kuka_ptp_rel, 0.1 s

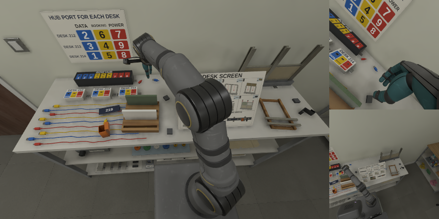R joints -33 24 -10 79 -15 49 35, 559 200 249, -6 0 -100, 100 -6 -6, 22, tips 13 22 105, 17 57 106, 4 56 105. Torso joints 581. Base. Camera 13 155 694, 59 -4 -81, -6 -100 0

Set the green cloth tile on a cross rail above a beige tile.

PTP_REL {A1 -1.80, A2 1.87, A3 -0.73, A4 1.31, A5 -1.59, A6 -2.59, A7 3.31}
GRIP(22.2)
